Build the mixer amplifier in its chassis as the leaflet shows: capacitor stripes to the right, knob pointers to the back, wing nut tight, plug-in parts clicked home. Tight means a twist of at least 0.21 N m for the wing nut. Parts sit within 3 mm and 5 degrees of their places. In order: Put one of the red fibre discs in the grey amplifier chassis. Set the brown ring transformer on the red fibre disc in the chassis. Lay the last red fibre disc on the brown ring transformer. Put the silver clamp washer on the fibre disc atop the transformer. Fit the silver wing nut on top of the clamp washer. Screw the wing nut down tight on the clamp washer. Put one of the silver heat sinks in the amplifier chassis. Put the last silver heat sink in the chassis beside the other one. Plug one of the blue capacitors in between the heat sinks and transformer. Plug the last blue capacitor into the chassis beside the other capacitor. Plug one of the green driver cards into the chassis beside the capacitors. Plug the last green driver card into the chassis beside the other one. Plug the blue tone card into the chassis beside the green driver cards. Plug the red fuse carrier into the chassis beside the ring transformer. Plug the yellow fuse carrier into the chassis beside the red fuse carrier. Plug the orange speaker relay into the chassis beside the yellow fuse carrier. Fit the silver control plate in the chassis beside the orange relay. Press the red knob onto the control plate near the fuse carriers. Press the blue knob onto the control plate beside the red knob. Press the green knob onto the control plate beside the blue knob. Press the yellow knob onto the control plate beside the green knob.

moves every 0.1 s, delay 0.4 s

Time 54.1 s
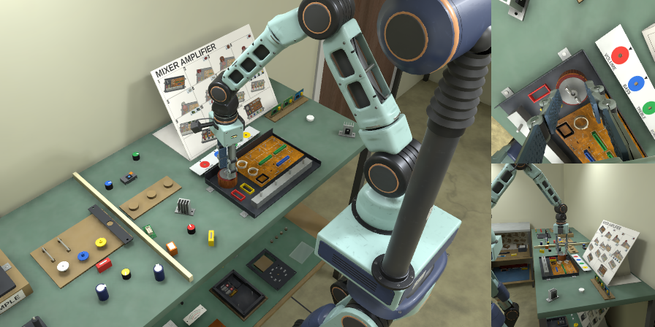C543 R490747509500600500445500583042e543613482

R500500499499446500500
R500501500499446500500
R500500501500446500500
R500500500500445500500
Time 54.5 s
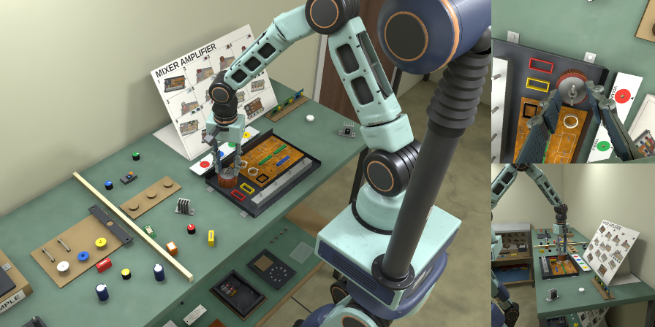C543 R490747509501600500401501515042e547614489

R500500500500458500500
R500500500500481500500
hold
hold
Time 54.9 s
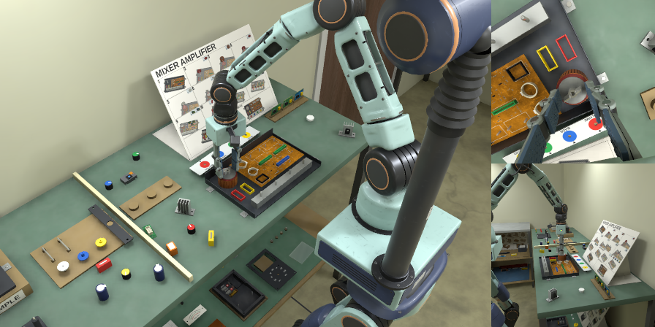C543 R490747509500600500430500428042e553618497

hold
R500500500500500500460
R500500500500500500460
R500500500500500500460
R500500500500500500464
